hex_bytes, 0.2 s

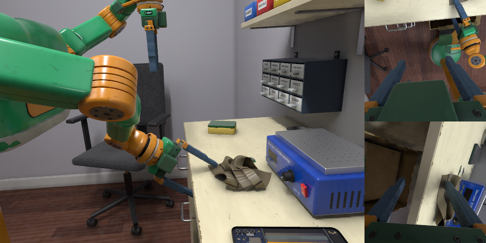R 32 295 540, 75 62 23, 59 -79 17, 80. L -77 27 671, 0 100 0, 3 0 -100, 80. Camera 1017, -2 26 96, 100 6 0

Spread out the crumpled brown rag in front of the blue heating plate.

7FC7EB817800800800000800800800800800800000
